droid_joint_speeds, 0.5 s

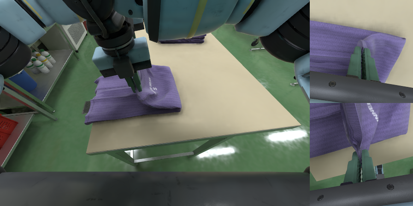R joints 144 0 -88 88 -73 101 80, 440 54 942, 2 -14 -99, 14 -98 14, 5. L joints 136 14 -86 58 -82 94 53, 653 84 941, 6 -13 -99, 13 -98 14, 4. Torso joints 280. Base. Head 0 55. Camera 224 1 1170, 57 0 -82, 0 -100 0

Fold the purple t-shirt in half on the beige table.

[0.00, 0.00, 0.00, 0.01, 0.00, 0.00, 0.00, 1.00, 0.00, 0.00, 0.00, 0.00, 0.00, 0.00, 0.00, 0.95, 0.000, -0.015, 0.105, 0.000, 0.00, 0.00]
